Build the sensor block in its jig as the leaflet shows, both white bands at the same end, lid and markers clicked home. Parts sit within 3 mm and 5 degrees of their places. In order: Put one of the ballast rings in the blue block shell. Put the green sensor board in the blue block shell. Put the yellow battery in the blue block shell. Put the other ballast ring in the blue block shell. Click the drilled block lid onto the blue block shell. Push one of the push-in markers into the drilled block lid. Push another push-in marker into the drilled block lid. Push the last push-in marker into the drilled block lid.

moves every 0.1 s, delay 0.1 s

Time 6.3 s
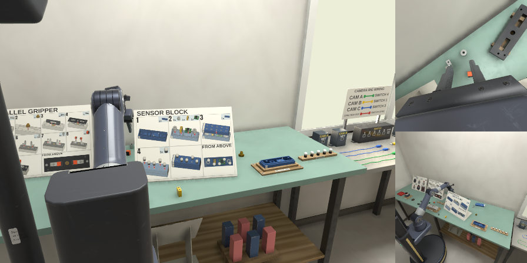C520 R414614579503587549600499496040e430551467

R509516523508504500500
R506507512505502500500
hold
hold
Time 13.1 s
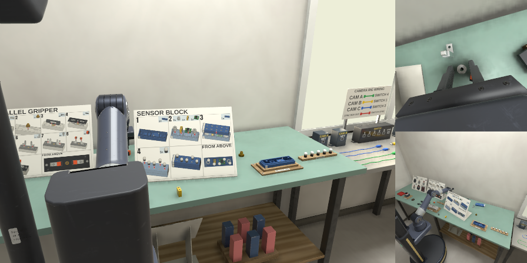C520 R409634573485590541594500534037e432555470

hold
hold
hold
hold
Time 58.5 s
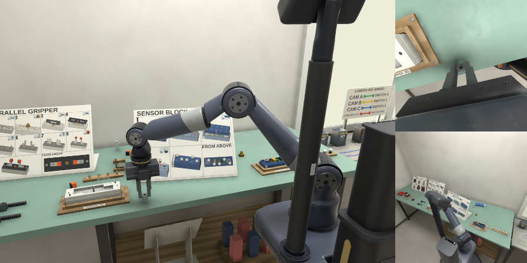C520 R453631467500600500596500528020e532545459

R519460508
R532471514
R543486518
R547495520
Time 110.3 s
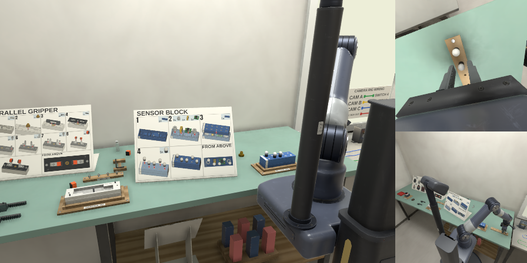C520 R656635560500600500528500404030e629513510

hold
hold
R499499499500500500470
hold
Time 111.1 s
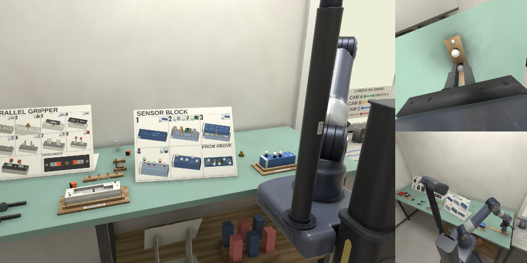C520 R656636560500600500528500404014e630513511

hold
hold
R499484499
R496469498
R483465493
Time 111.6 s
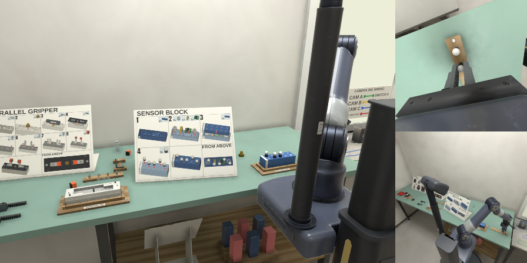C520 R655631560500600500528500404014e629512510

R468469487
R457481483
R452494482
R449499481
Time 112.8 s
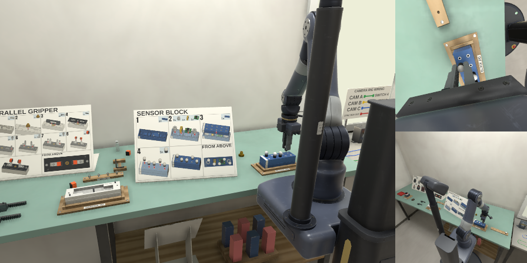C520 R599621538501600500528500404014e600494489

hold
hold
hold
hold
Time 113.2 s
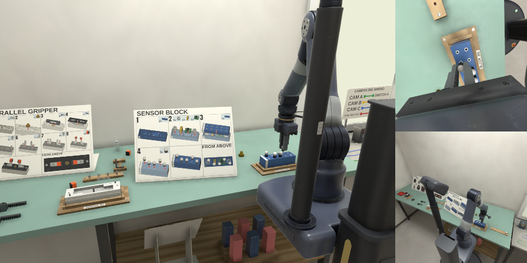C520 R597621538500600500528500404014e599493488

hold
hold
R501500500
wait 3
R500501499
R500504499
R500505499
R500505500
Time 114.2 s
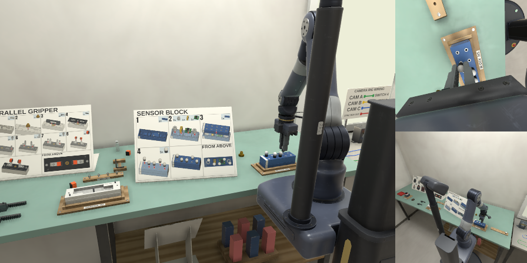C520 R597622537500600500528500404014e599494489

R500505500
R500505500
R500505499
R501505499
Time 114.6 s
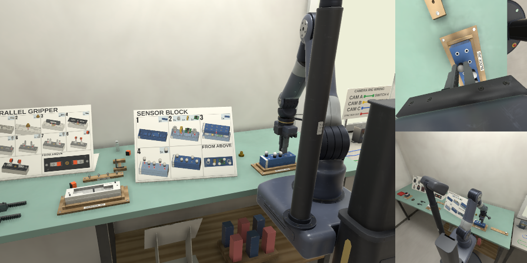C520 R597624537500600500528500404014e598495491

R501506499
R501508500
R500510500
R500500500
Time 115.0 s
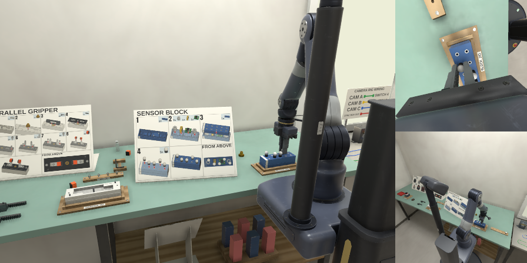C520 R597625537500600500528500404014e598495492

hold
hold
hold
hold
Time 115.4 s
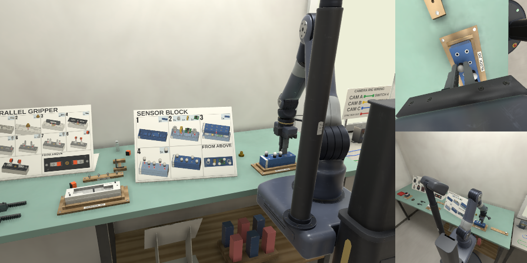C520 R597625538500600500528500404014e598495492

hold
R501500500500500500510
R500500499
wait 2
R501499500500500500506
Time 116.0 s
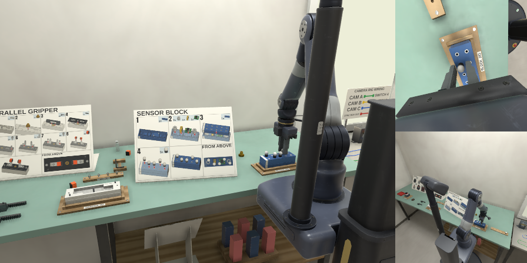C520 R597625537500600500528500404024e598495492

R503490501
R507477502
R522478507
R539490513
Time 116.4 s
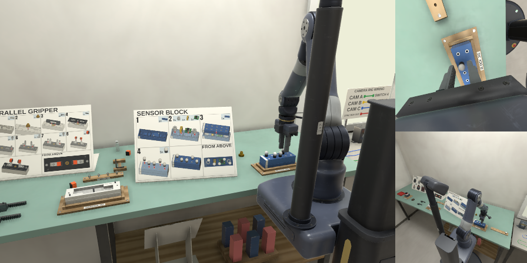C520 R598620538500600500528500404030e599493488

R549498517
R551500518
R551500518500500500500
R551500518
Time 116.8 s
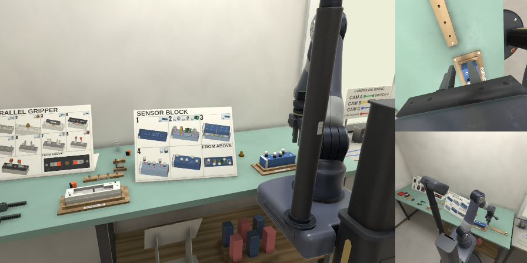C520 R617617545500600500528500404030e607495491

R551500517
R551500518
R550500518
R550501518
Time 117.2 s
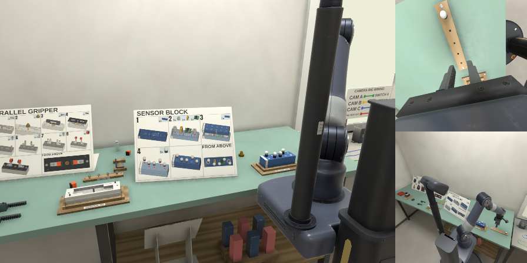C520 R640617553500600500528500404030e617500497

R548506517
R543514515
R530521510
R514524504
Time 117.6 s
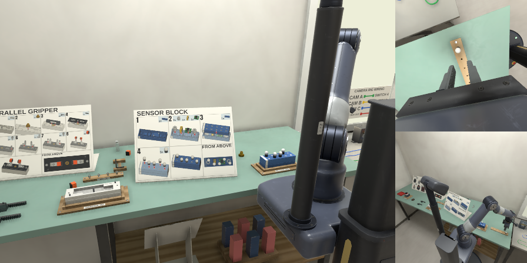C520 R661620561500600500528500404030e629508505

R503517501
hold
hold
hold
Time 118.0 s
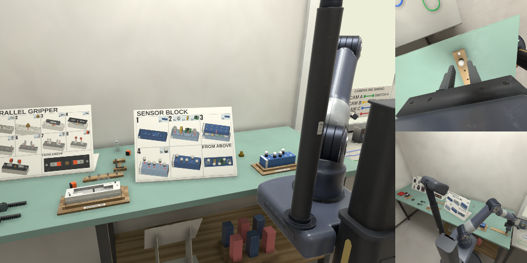C520 R665628562500600500528500404030e632512508

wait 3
R499499499
hold
hold
R500508499
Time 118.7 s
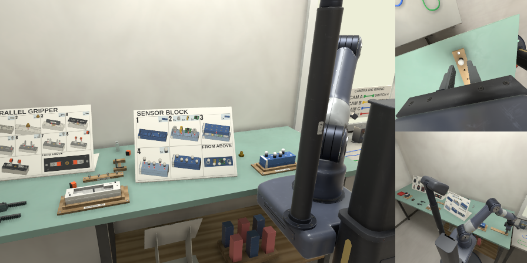C520 R664627562500600500528500404030e632512508

R500517499
R499519500
R499515500
R500509499
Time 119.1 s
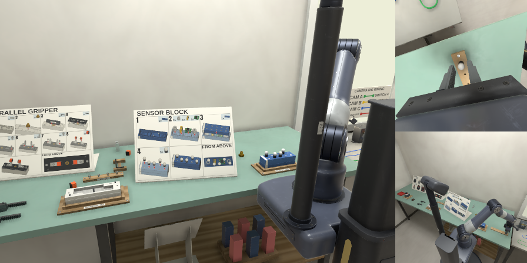C520 R664634562500600500528500404030e633515511

R500503499
hold
hold
R500499500500500500470
hold
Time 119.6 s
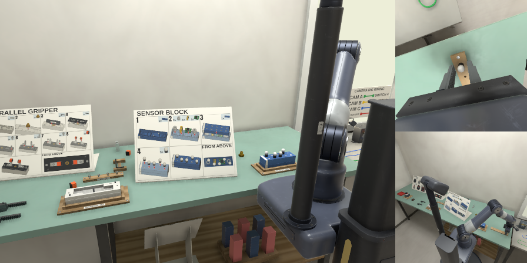C520 R664636562500600500528500404030e634516512

hold
hold
hold
hold
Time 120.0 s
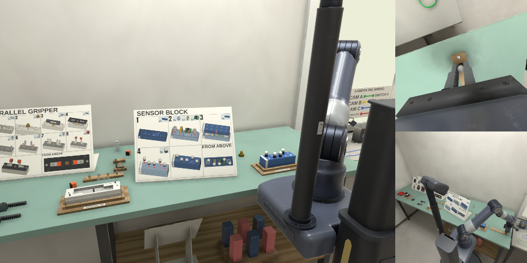C520 R664636562500600500528500404014e634516512

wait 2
R499486499
R497473498
R488466493
R476468488
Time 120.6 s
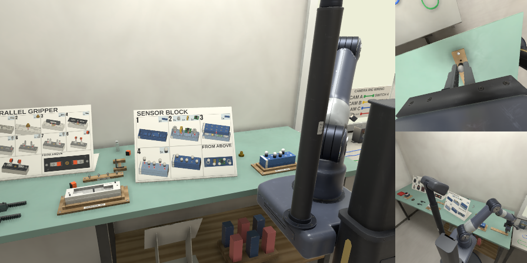C520 R663628562500600500528500404014e632513509

R465478484
R458490480
R456498479
R456499479
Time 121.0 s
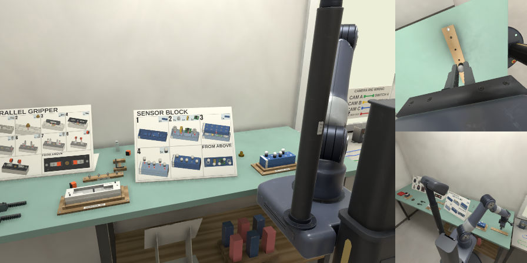C520 R647621554501600500528500404014e623503501

R456500479
R456500479
R456499479
R456499479
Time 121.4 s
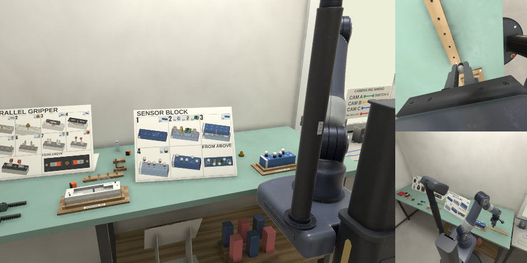C520 R628621545501600500528500404014e613497495

R457500479
R460500480
R468499485
R477499489
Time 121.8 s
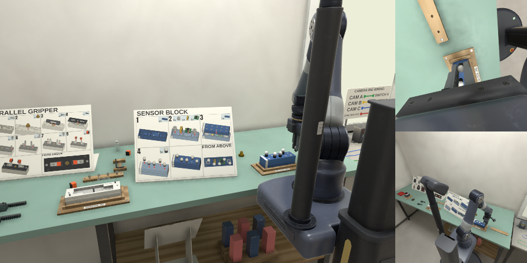C520 R610621536501600500528500404014e605493488

R488500494
hold
hold
hold
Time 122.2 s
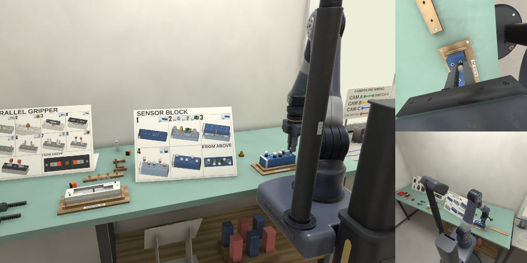C520 R605621534500600500528500404014e602492486

hold
hold
R501500500
R501500501
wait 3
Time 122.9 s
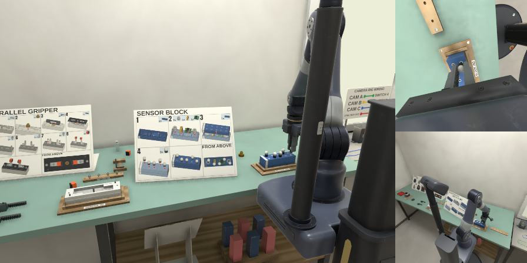C520 R605621534500600500528500404014e602493487

R500501499
R501503499
R501505500
R501505500
R500505500
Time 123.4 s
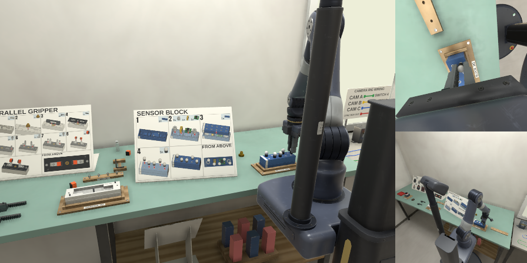C520 R606622534500600500528500404014e602493488

R500505499
R500505499
R500505500
R500505500
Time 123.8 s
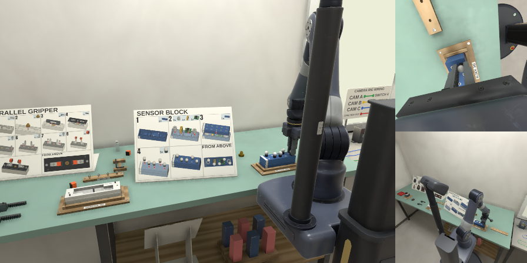C520 R606624534500600500528500404014e602494490

R500507500
R500510500
R500500500
hold
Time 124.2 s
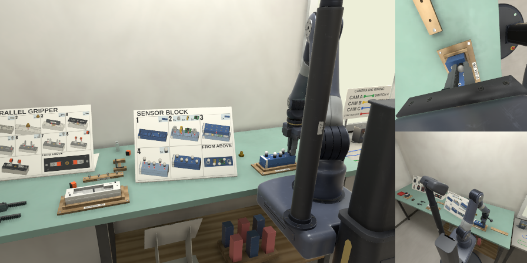C520 R606625534500600500528500404014e602494490

hold
hold
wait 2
R500500500500500500510
hold
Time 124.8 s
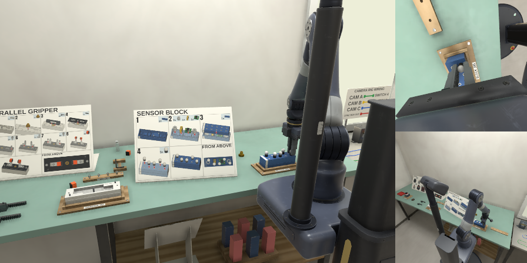C520 R606625534500600500528500404016e602494490

hold
hold
R501498499
R501486499
R499471498500500500540
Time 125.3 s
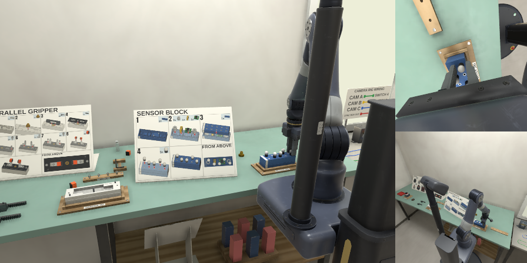C520 R606625534500600500528500404024e602494490

R494462489500500500540
R488459479500500500540
R483462470500500500537
R481468465
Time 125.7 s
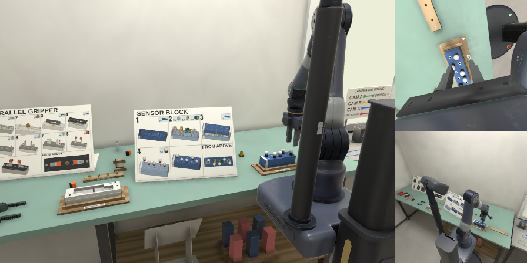C520 R603609530500600500528500404042e601488473

R484476470
R488483477
R493491487
hold
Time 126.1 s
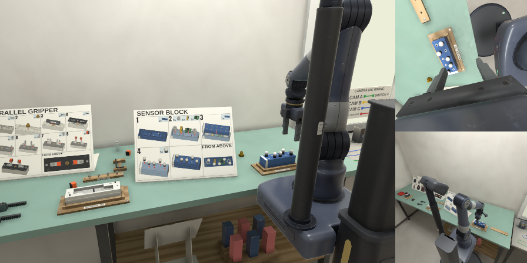C520 R596598517500600501528500404070e600486451

hold
hold
R500494500500500500540
R500488500
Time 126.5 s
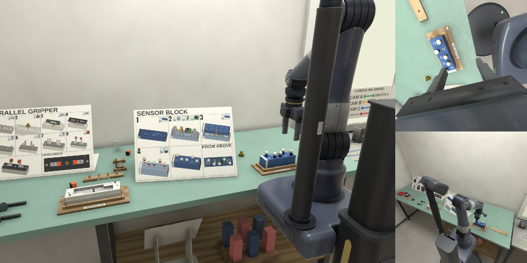C520 R595597516500600500528500404070e601486450

R500485500
R501485501
R501487500
R500489500
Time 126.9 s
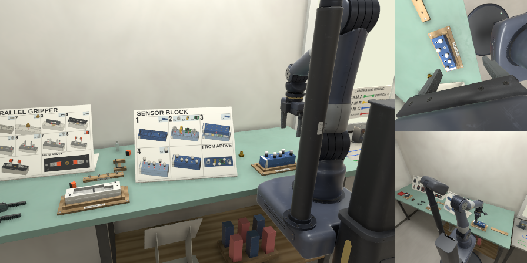C520 R595591516500600500528500404102e601486445

R500494500
hold
hold
hold
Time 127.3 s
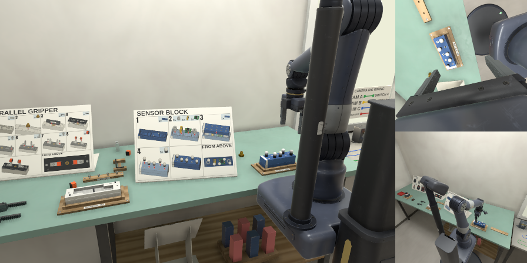C520 R595588516500600500528500404110e601487443

hold
hold
hold
hold
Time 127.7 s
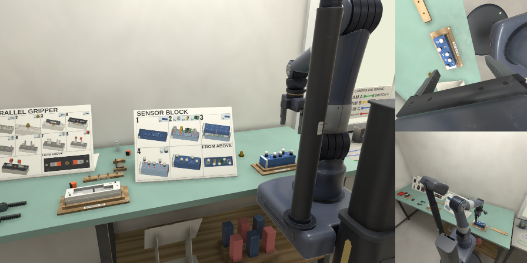C520 R595589516500600500528500404110e601487443

hold
hold
hold
hold
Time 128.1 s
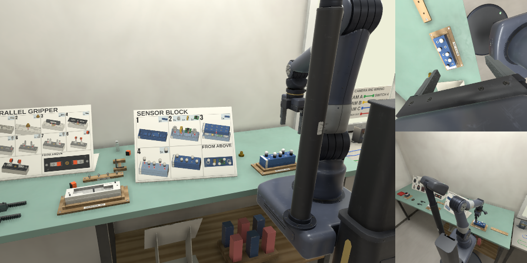C520 R595589516500600500528500404110e601487443

done
